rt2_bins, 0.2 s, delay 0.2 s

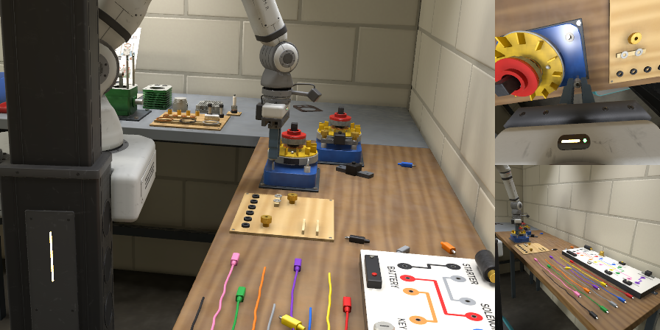R 262 -388 76, 0 0 -100, -98 22 0, 13. Base. Camera -1195 -299 473, 96 -2 -28, -1 -100 4

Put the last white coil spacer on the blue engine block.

0 128 128 124 128 128 128 255 128 128 128
